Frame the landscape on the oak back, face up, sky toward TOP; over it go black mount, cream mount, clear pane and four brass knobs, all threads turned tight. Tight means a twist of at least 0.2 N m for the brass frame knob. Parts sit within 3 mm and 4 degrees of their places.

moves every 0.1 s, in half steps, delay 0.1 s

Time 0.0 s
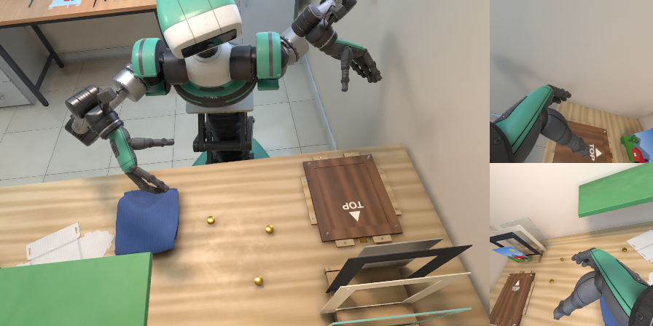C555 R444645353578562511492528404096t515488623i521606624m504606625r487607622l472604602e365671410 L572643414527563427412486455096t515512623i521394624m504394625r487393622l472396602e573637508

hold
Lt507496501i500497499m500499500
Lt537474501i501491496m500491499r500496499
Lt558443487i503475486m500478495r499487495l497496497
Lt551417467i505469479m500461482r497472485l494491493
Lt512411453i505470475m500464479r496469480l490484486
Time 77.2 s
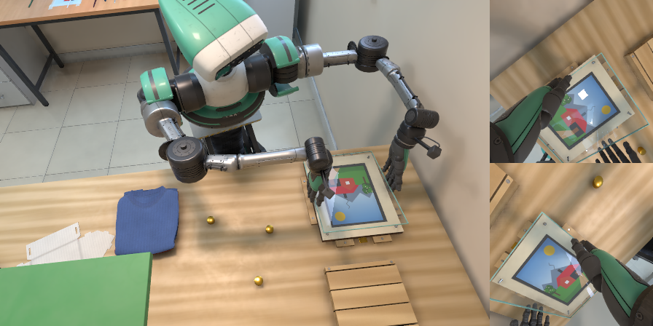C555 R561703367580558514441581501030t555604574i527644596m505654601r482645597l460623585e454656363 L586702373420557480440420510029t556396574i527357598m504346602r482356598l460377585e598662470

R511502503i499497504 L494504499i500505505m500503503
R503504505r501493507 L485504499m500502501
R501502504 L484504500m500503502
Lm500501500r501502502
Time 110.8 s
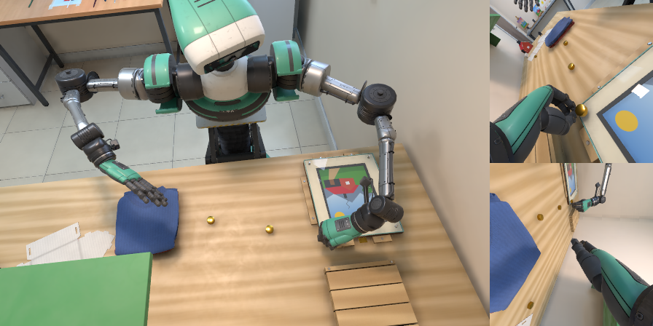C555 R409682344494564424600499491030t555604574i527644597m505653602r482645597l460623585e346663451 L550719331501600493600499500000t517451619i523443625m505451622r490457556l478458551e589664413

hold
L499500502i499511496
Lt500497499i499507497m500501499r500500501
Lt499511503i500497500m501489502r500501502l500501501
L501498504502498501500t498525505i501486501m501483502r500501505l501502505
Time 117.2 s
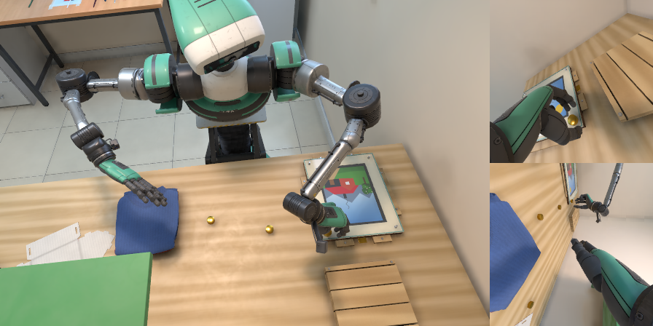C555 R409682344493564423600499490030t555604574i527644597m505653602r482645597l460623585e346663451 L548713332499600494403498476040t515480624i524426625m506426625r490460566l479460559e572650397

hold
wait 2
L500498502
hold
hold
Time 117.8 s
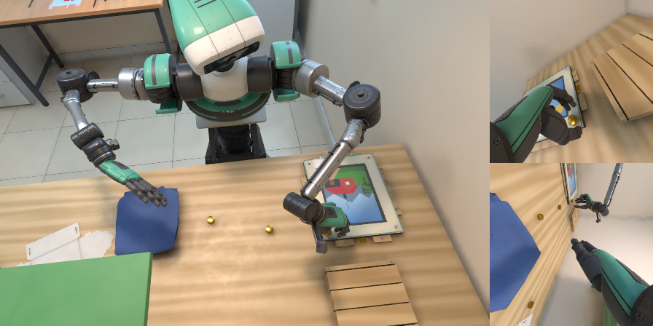C555 R409682344493564423600499490030t555604574i527644597m505653602r482645597l460623585e346664451 L548713332499600495403498476040t515480624i524426625m507426625r490460566l479460559e572650397

hold
L502506516506502501500t500499500m500501500
L503514528510504500500t500493499i499503500m500504499r500500499l500500499e505494505
L502520524t500498500i500502500m500502500r500500501l500501500e503492503
L501522512504500499500t500495499i499503500m500503499r500499500e498494500
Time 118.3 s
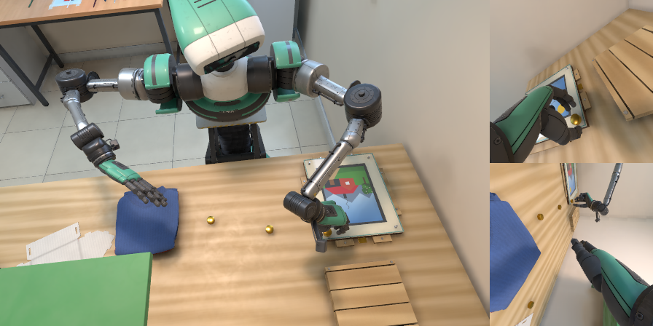C555 R409682344493564423600499490030t555604574i527644597m505653602r482645597l460623585e346664451 L548714336499600498403499477037t515479624i524426625m506427625r490460566l479460559e573649398

L501524504502500500500t501488498i499506499m500506499r500499498l500500498
L500522500t500499500i500501500m500501500r500499500l501500500
L500516500t500504501m500498501r500500501l500500501
Lt499507501
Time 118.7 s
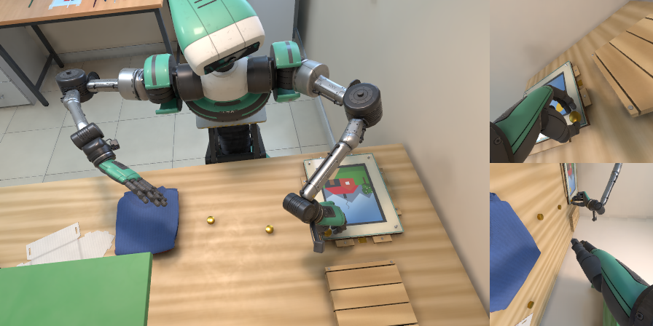C555 R409682344493564423600499490030t555604574i527644597m505653602r482645597l460623585e346664451 L548719337499600500403499478025t515472623i523431625m506432624r490459565l478461558e572650398

L500500500l500500501
Lt500502500
Lt500497500i500502500m500503500
Lt500491500i500508500m500509500
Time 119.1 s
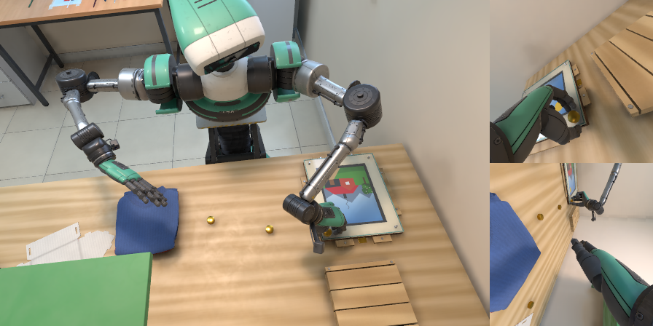C555 R409682344493564423600499490030t555604574i527644597m505653602r482645597l460623585e346664451 L549720337500600500403500478034t515478624i524429625m507428625r490459566l479461560e572650398

L500500500500502500500t500488500i500511500m500512500
Lt500489500i500511500m500511500
L500498500500502500500t501492498i499503499m500503498r500500499l500500499
Lt503476490i498509496m499509494r500500497l501500498
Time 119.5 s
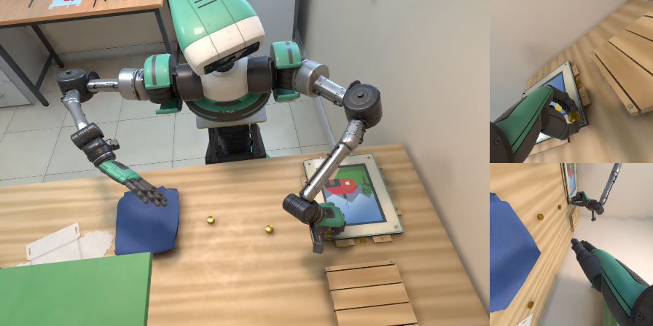C555 R409682344493564423600499490030t555604574i527644597m505653602r482645597l460623585e346664451 L549720337500600500402500479019t515471625i524437626m507438627r490459566l479461560e572650398

L500500500500502500500t505462481i497517492m499516490l501500497
Lt505461480i497519492m499517491r500500497
L502498501500502500500m499517491r500500497l501500497
Lr500500497
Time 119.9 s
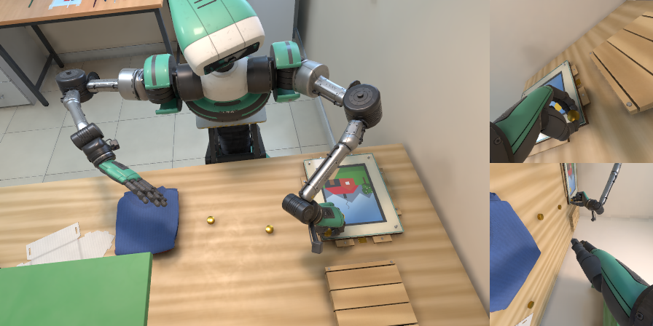C555 R409682344493564424600499490030t555604574i527644597m505653602r482645597l460623585e346664451 L548720337500600500402500480016t515468624i524437625m506438624r490460563l479461557e572650398

L502498501500502500500i497519492r500500497l501499498
Lr500500497l500500498
L502498501500506500500
L502498501500532500500r500499497l500500498
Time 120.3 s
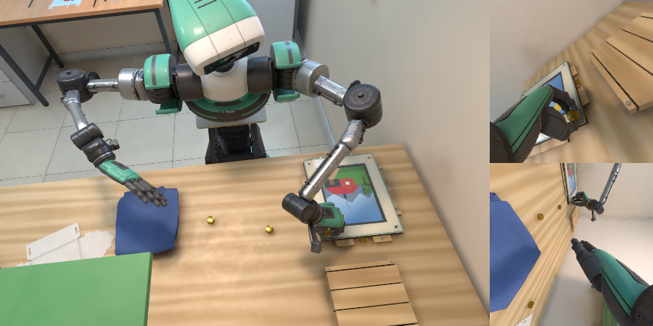C555 R409682344493564423600499490030t555604574i527644597m505653602r482645597l460623585e346664451 L548720337500600500402500482015t515467623i525437625m505438624r490460560l479461554e572650398

L502498501500562500500e532484531
L502498501500582500500
L502498501500584500500r499499498l500499499
L500498502500556500500
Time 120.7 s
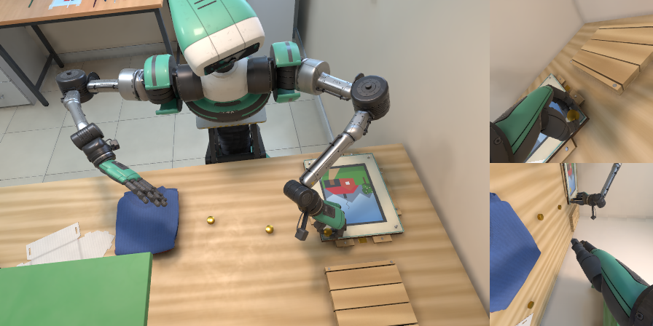C555 R409682344493564423600499491030t555604574i527644597m505653602r482645597l460623585e346664451 L548720337500600500404500527014t515467623i525438625m505438624r490459557l479461552e578648403

hold
hold
Li496519492r500498499l500499499
L502498500500508500500t503467483i496518493m500516493
